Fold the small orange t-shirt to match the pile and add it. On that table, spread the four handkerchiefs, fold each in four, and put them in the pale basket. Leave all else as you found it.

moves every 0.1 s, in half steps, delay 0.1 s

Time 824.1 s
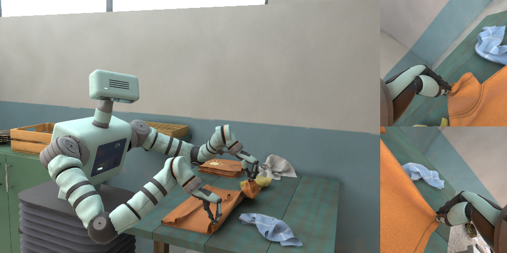C510 R522619515517598492590481460000t514534605i519543606m503539605e437619496 L561605583514599495408515536000t509460603i519460605m503460605e510602656

R484494507498500493500 L462488515500504496500
R484496507498500495500 L461488517500504496500
R485496505498500495500 L464492516498504495500
R488496504 L472494513
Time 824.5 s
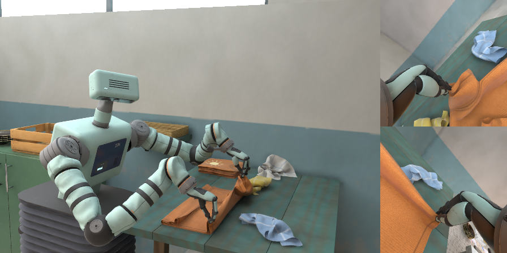C510 R519619516522597491589476461000t514534605i519543606m503539605e435621495 L553603587518598493410519539000t509460603i519460605m503460605e508603662

R492498503499500497500 L480496507498502499500
L490496505500502500500
hold
hold
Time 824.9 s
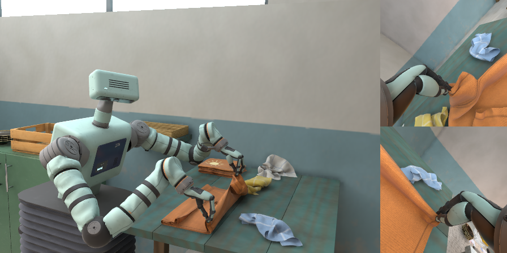C510 R518619516524597490588474461000t514534605i519543606m503539605e434622495 L549602588519598492411521540000t509459603i519461604m503459605e508603664

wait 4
R498498499 L498498499
R498500499e498490495
Re491484495 L498500499e492498499
Re487480499 Le487494499
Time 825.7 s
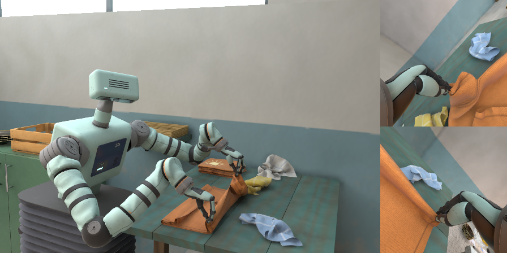C510 R519619516524597490588474461000t514534605i519543606m503539605e433620495 L550603588519598492411520540000t509459603i519461604m503459605e507603664

R496498500e485476501 Le485492501
R496500500e482472502 L497498501e482488502
Re481468504 Le480484503
Re480464503 Lm502515491e477482504
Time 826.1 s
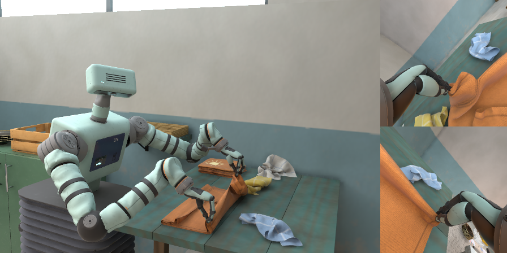C510 R518619516524597490588474461000t514534605i519543606m503539605e429614495 L550603588519598492411520540000t509458603i518463604m503458606e503600665

Re479460505 L497500501t509468478i496520486e475478503
R497500501e480458507 Le473474502
Re480456507 Le473472502
R498500499500500500500e482456508 Le475472503
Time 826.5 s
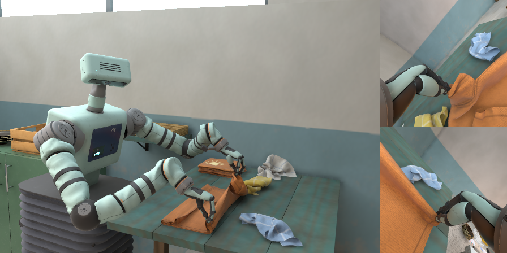C510 R518619516524597490588474461000t514534605i519543606m503539605e424605496 L550603588519598492411520540000t509457603i517465603m503458606e498594666

R498500499e484458509 Le476470501
Re485458511 Le478470502
Re487458512 Le478470500
R496496500e487458510 L497496501e479468498
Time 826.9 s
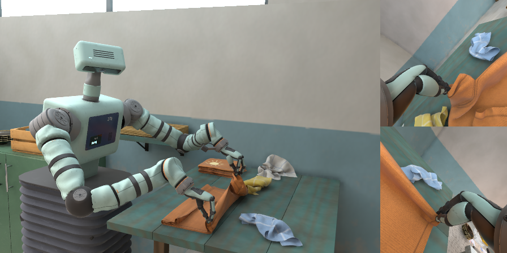C510 R518619516523597490588474461000t514534605i519543606m503539605e420596498 L550603588518598492411520540000t509457603i517466603m503458606e492587667

Re489458511 Le481468499
Re492460514 Le482468497
Re494460515 Le482468497
Re495462513 Le484470496
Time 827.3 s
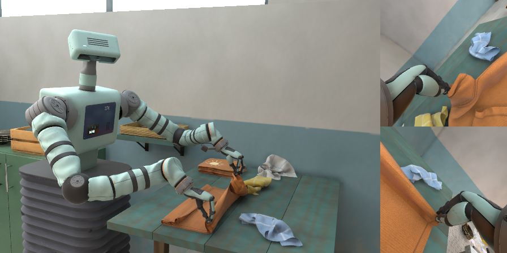C510 R518619516523597490588474461000t514534605i519543606m503539605e418587501 L550603588518598492411520540000t509457603i517466603m503458606e488580667

R498496499e498468510 L497496501e489476496
Re499474508 L498494499e491480496
Re499480508 Le493482495
R497494501
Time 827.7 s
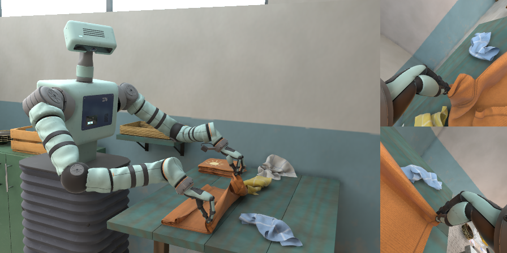C510 R518619516523597490588474461000t514534605i519543606m503539605e417581503 L550603588518598492411520540000t509457603i517466602m503458606e486575666

Re500490504 L497494501e497492497
R498494499 Le499494497
L497494501
hold
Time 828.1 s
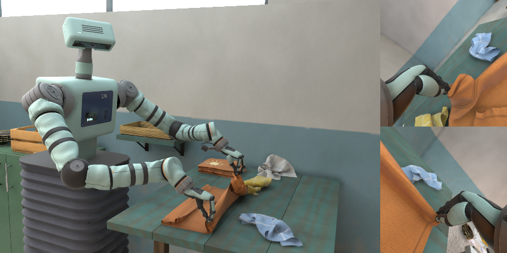C510 R518619516524597490588474461000t514534605i519543606m503539605e417580503 L550603588519598492411520540000t509457603i517466602m503458606e485574666

hold
hold
R496496500499500497500 L490494505499500497500
R495496502498500495500 L480496507498502495500
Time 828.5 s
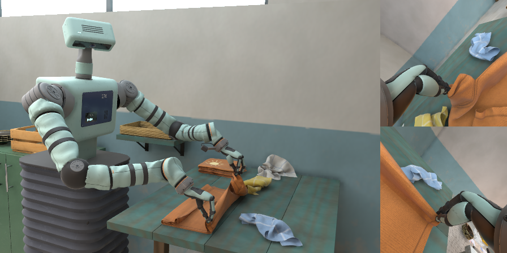C510 R518619516524596490588474461000t514534605i519543606m503539605e416580503 L549603588519598491411521540000t509457603i517466602m503458606e485575667

R492496503498500495500 L472500513497504492500
R490496503496500494500 L466502517495504490500
R490498503497500492500 L466504517495504490500
R490500505497500492500 L466508515495504490500
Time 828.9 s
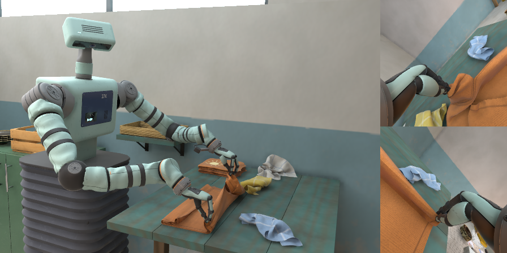C510 R517619517529595487587469462000t514534605i519543606m503539605e414582503 L542604591526596488414529542000t509457603i517466602m503458606e480578674

R490500503497502492500 L467510513495504490500
R492500503497500492500 L469512514495504492500
R492500503497500492500 L471514514495504492500i497519487
R490502503497500492500 L471518514497504492500
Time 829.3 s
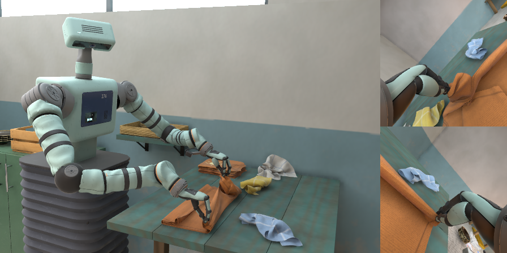C510 R516620517534593485585463462000t514534605i519543606m503539606e411584504 L536607594532593483417536543000t509457603i517466602m503458606e473582680

R490502503497500492500 L473522515497504492500e475508525
R493504502497500492500 L473524513495504492500
R492506503497500492500 L477526510495504492500
R492506503497500492500 L479528509497506492500
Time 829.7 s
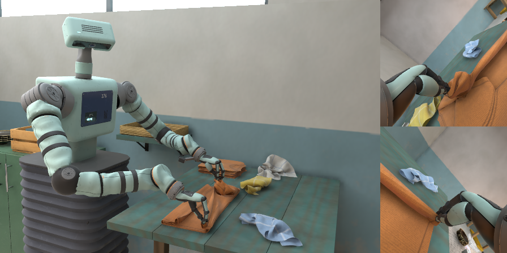C510 R514621518539590483583457463000t514534605i519543606m503539606e409586505 L531613597537590479421543544000t509457603i517466603m503457606e467585685

R493504502495500492500 L479528509497506492500
R492506499495500490500 L482528508495504492500
R493506502497500492500 L489524506497504492500
R496504500498500495500 L492516503498504495500
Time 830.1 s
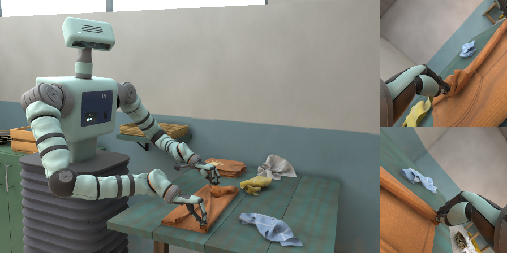C510 R513623519545587480580451465000t514534605i519543606m503539606e406588506 L528620598542587475426549546000t509457603i517466603m503457606e460588687

L495506502
L497500501499500497500
hold
L498496499500500500500
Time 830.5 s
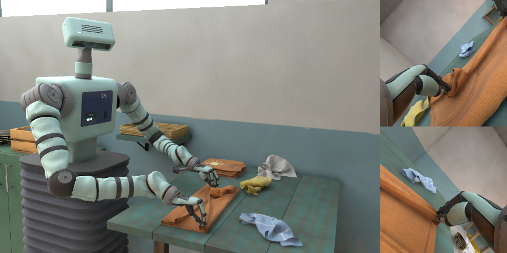C510 R513624518546587480579450465000t514534605i519543606m503539606e406589506 L527621598543586474427550546000t509457603i517466603m503457606e459589688

hold
hold
R498496499502500501500 L505490498501498503500
R501494498503500503500 L511482494503498503500
